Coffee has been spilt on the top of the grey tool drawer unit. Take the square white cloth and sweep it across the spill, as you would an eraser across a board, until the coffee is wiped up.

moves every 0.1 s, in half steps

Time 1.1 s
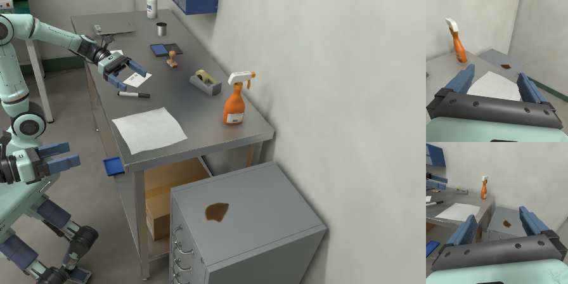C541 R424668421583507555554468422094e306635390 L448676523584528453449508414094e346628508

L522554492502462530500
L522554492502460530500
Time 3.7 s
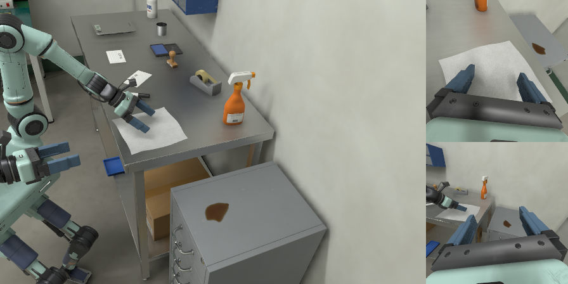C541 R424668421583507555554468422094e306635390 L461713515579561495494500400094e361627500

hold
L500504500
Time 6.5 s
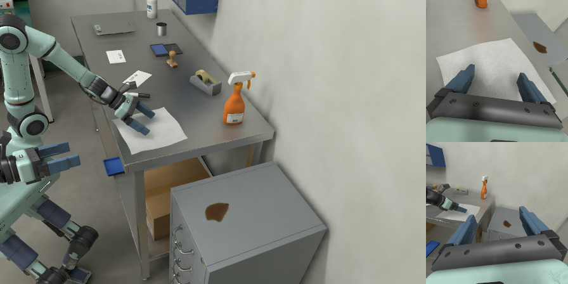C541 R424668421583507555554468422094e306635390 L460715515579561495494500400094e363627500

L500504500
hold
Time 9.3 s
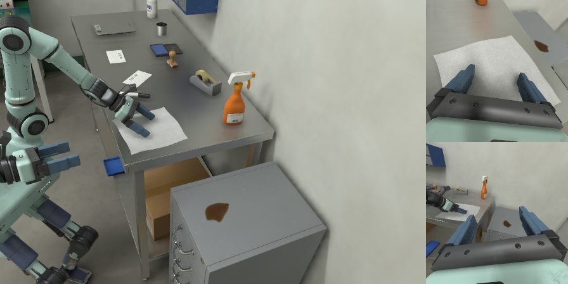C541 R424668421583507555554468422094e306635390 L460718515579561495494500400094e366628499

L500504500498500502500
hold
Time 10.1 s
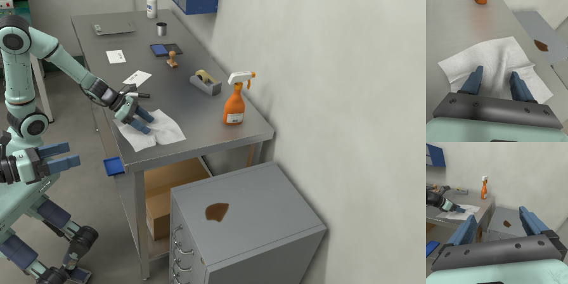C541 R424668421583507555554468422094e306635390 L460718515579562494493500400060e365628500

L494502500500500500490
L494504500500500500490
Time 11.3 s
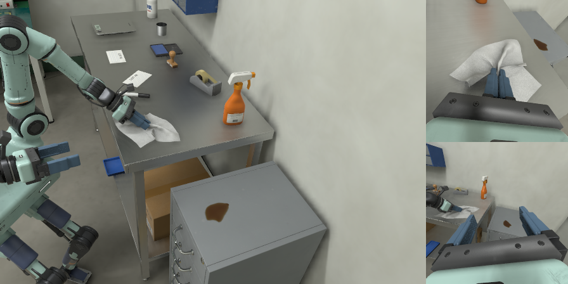C541 R424668421583507555554468422094e306635390 L458718515579561494493500400006e364628499

hold
hold
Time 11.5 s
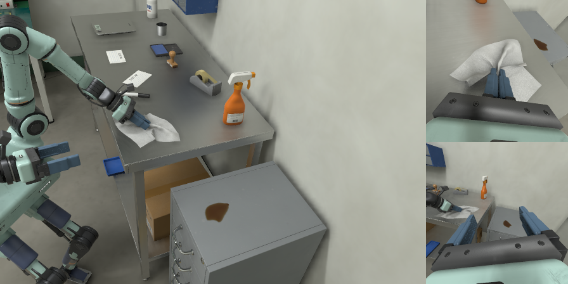C541 R424668421583507555554468422094e306635390 L458718515579561494493500400006e364628499

L500500500500500500500
Le494500512
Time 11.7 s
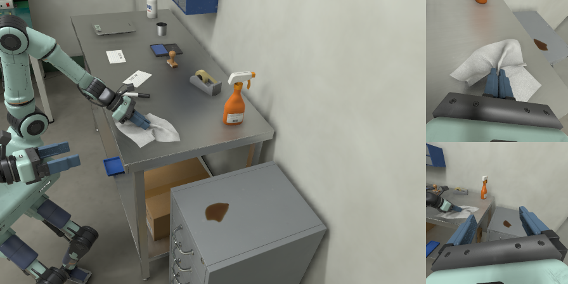C541 R424668421583507555554468422094e306635390 L458718515579561494493500400006e364628499

hold
L500500500500500502500e490498526
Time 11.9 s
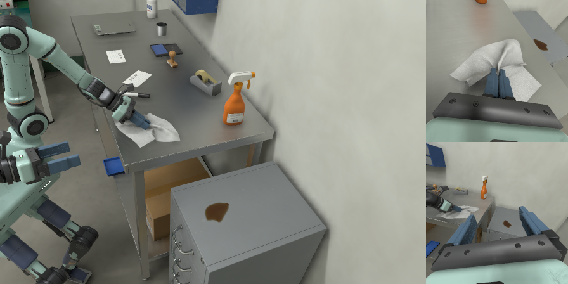C541 R424668421583507555554468422094e306635390 L458718515579561494493500400006e363628500

L502484498500498502500e478498524
L506464494500496502500e460498528
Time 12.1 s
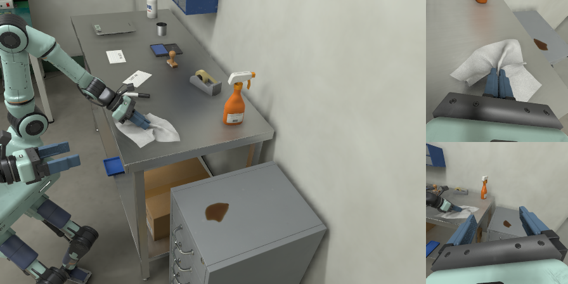C541 R424668421583507555554468422094e306635390 L458718515579562494493500400006e362627502

L510442490500494502500
L512428484500492502500
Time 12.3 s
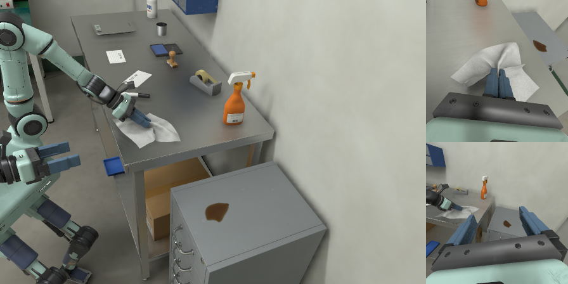C541 R424668421583507555554468422094e306635390 L459714514578562495494500400006e359627504

L516418482500490502500
L528408470500488502500e455514592
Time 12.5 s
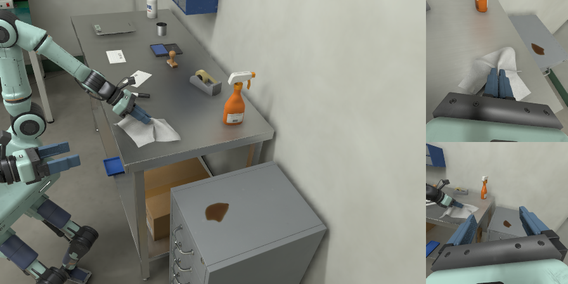C541 R424668421583507555554468422094e306635390 L460708513578563497496500400006e353627509

L540398454500486502500
L551400430500486504500
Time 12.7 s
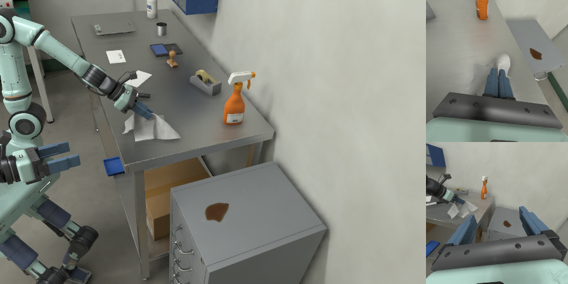C541 R424668421583507555554468422094e306635390 L462701511578563500500500400006e351629516

L559412409500486504500
L569434395500486504500
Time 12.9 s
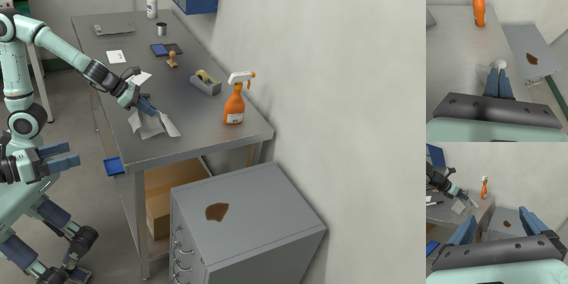C541 R424668421583507555554468422094e306635390 L467693504577564503504500400006e353629518

L577454387498488502500
L583474383498490502500
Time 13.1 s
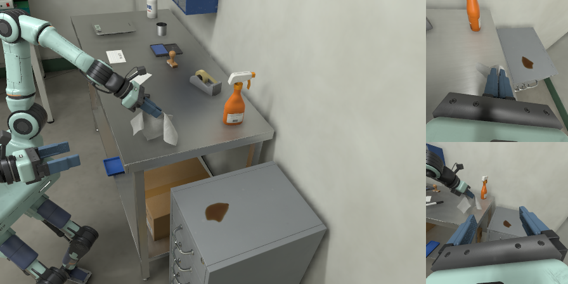C541 R424668421583507555554468422094e306635390 L472689496576565506507500400006e360629517

L585488379498490502500
L585498379
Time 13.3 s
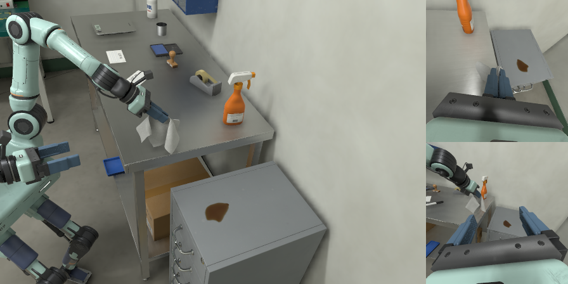C541 R424668421583507555554468422094e306635390 L479688487575566507510500400006e371630516

L585506379500492500500
L585518381500494500500
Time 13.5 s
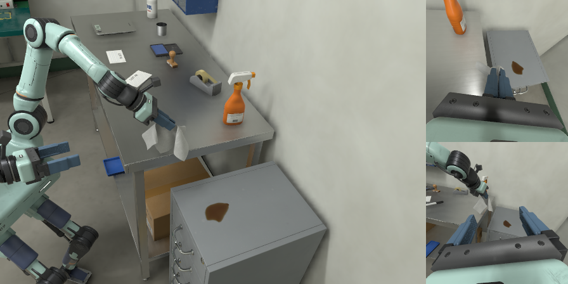C541 R424668421583507555554468422094e306635390 L485688478575566509512500401006e383634516

L583530381498492500500
L579548387
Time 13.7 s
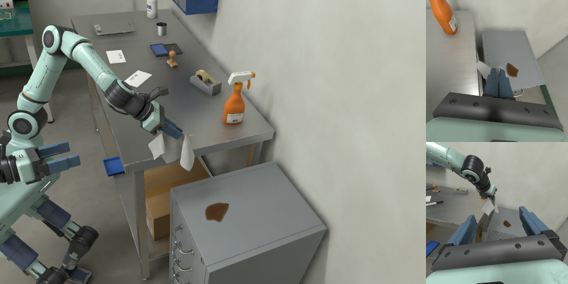C541 R424668421583507555554468422094e306635390 L492689469574566510514500401006e396639515

L575566391
L567584399500496500500
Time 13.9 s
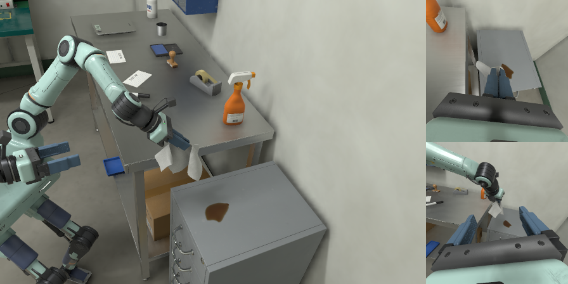C541 R424668421583507555554468422094e306635390 L498694460574566511515500401006e406646510

L561600407
L555612418
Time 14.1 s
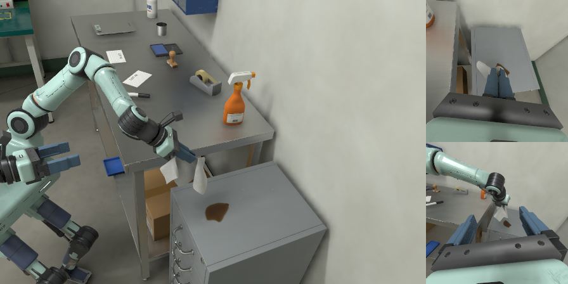C541 R424668421583507555554468422094e306635390 L503701453574567512516500401006e414653505

L549622428
L545628434
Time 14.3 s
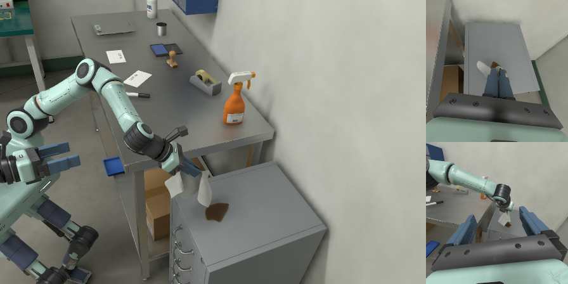C541 R424668421583507555554468422094e306635390 L507710447573567512517500401006e420659499

L541630438
L541630438
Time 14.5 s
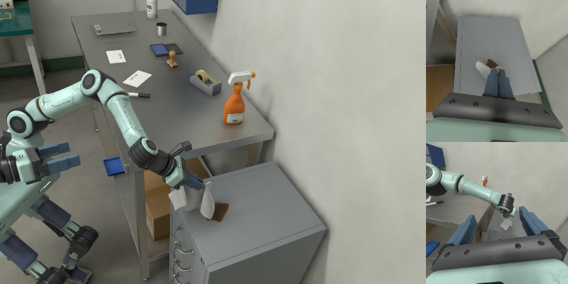C541 R424668421583507555554468422094e306635390 L510720442574567512517500401006e424666494

L539630440500498498500
L538624444
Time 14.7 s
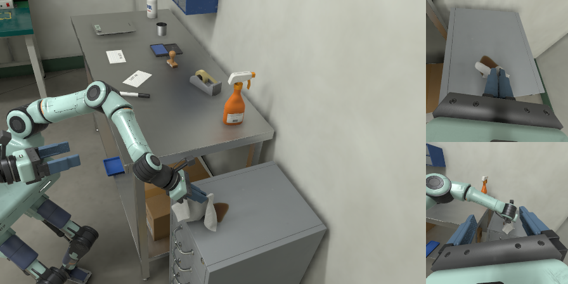C541 R424668421583507555554468422094e306635390 L514730437574567513517500401006e427673489

L534614448
L530594458500500500500
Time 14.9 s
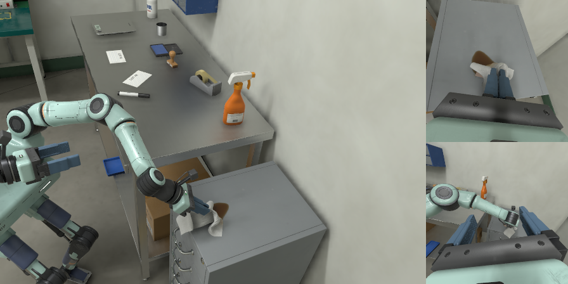C541 R424668421583507555554468422094e306635390 L516737434574566513517500402006e429681483

L524574466
L516548478500500500500
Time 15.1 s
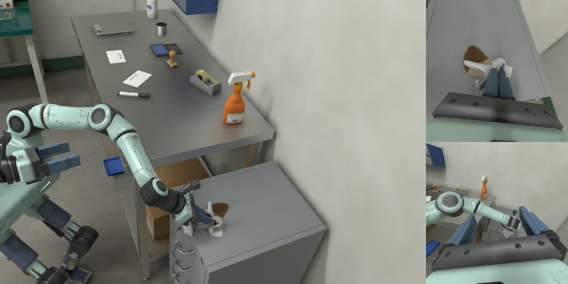C541 R424668421583507555554468422094e306635390 L519746430574566513518500402006e430687479

hold
hold
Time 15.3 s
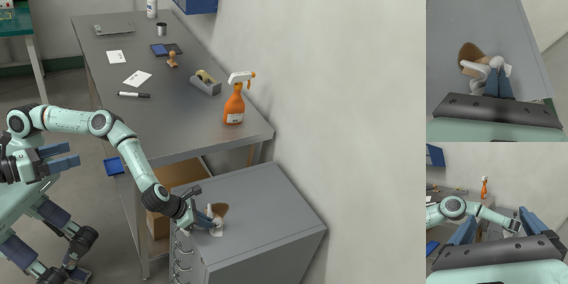C541 R424668421583507555554468422094e306635390 L519748429574566513518500402006e430690477

hold
hold
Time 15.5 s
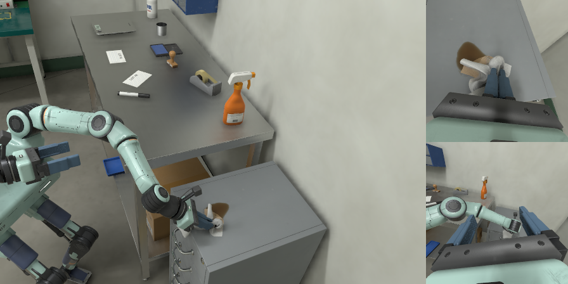C541 R424668421583507555554468422094e306635390 L520749428574566513518500402006e430690477

hold
hold
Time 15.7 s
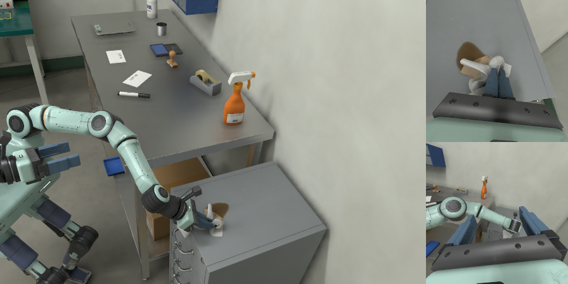C541 R424668421583507555554468422094e306635390 L520749428574566513518500402006e430690477

L506504512
L518508532
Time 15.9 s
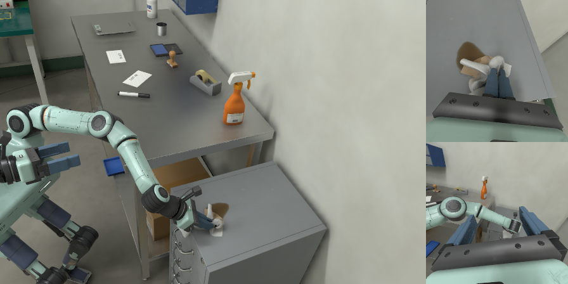C541 R424668421583507555554468422094e306635390 L520749429574566513518500402006e430690477

L534508556
L549506578
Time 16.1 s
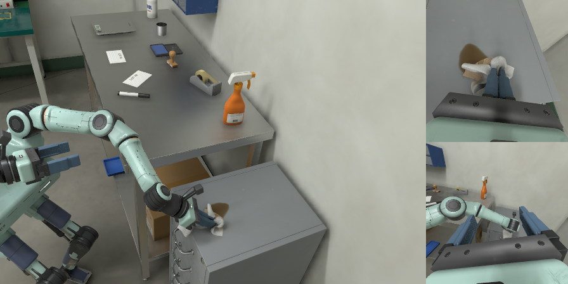C541 R424668421583507555554468422094e306635390 L522749432574566513517500402006e431690479

L557502592
L559500597
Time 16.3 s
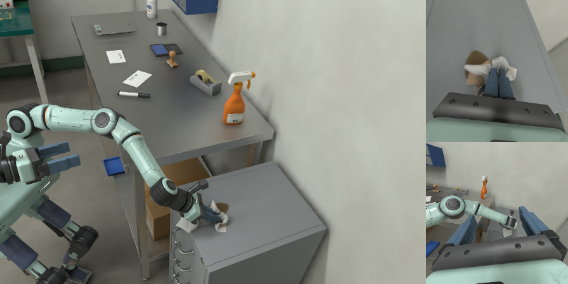C541 R424668421583507555554468422094e306635390 L526750438574566513518500402006e432691482

L559500595
L553502590
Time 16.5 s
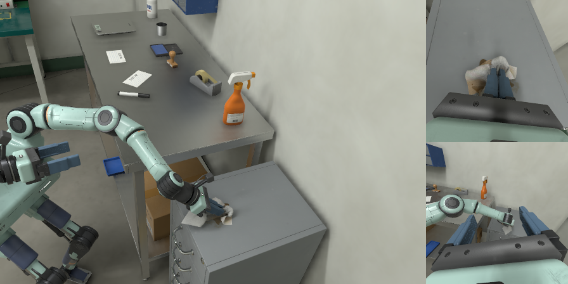C541 R424668421583507555554468422094e306635390 L530750446574566513517500402006e433691486

L537502558
L514502512
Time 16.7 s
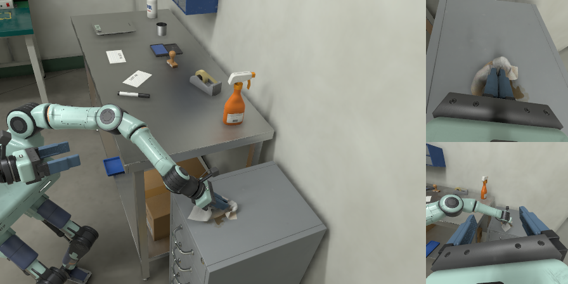C541 R424668421583507555554468422094e306635390 L534750452574566513518500402006e434692489

L492502462
L475502426
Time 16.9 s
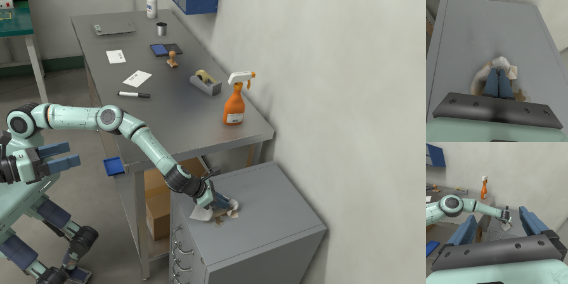C541 R424668421583507555554468422094e306635390 L534750451574566513518500402006e434692488

L465502404
L461502392
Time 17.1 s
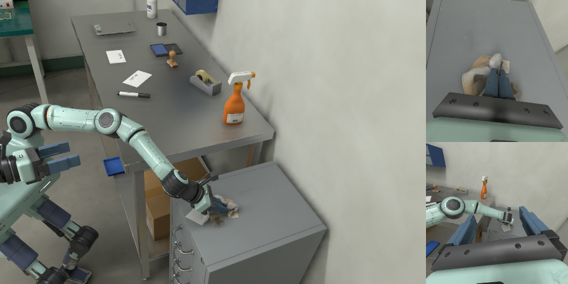C541 R424668421583507555554468422094e306635390 L532750445574566513518500402006e433693484

L459502388
L459502388
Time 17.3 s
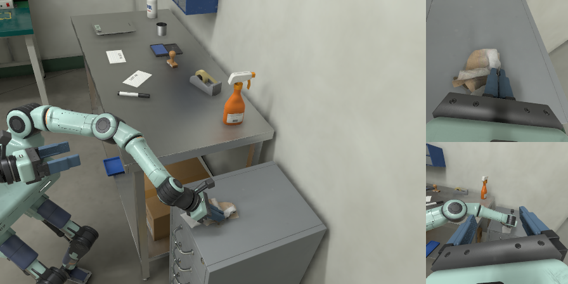C541 R424668421583507555554468422094e306635390 L529750436574566513518500402006e432695478

L461502396
L465502406
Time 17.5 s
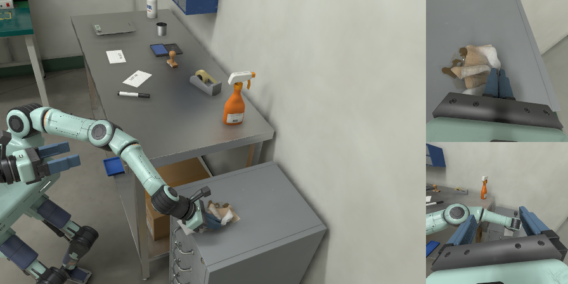C541 R424668421583507555554468422094e306635390 L526750428574566513518500402006e430697472

L473502440
L486502492
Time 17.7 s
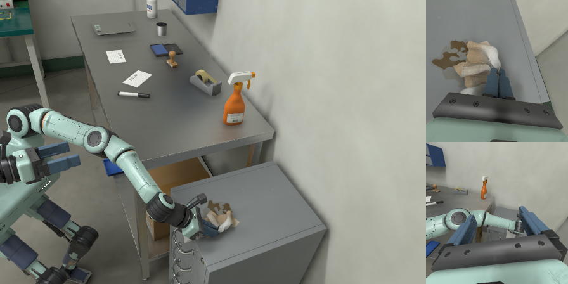C541 R424668421583507555554468422094e306635390 L523750421574566513518500402006e428699466

L498502544
L509504584
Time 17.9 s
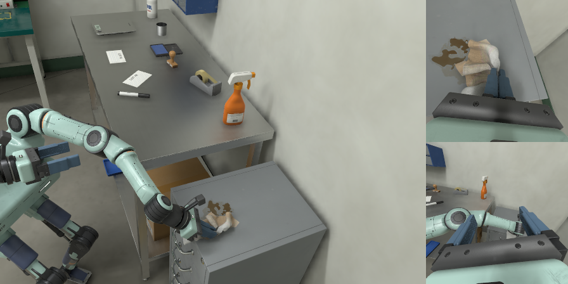C541 R424668421583507555554468422094e306635390 L523750422574566513518500402006e429697468

L513502610
L513504622500500500500
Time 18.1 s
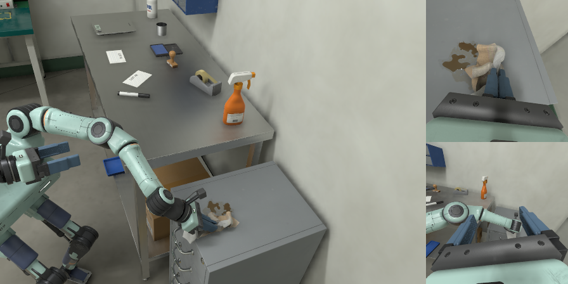C541 R424668421583507555554468422094e306635390 L524750430574566513517500402006e431693476

L513504628
L511504628
